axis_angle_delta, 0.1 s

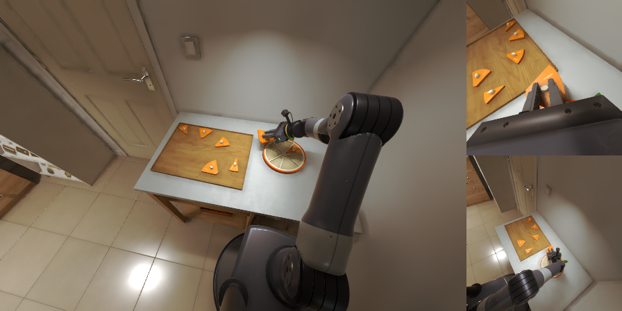R 592 238 102, 13 76 -64, 98 -17 0, 19. Base. Camera 9 182 700, 54 22 -81, 38 -92 0

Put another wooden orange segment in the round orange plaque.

position: 2.4 -5.3 -0.9; rotation: -0.09 -0.01 1.00 12.4; gripper: 0.0
base: 0.0 0.0 0.0
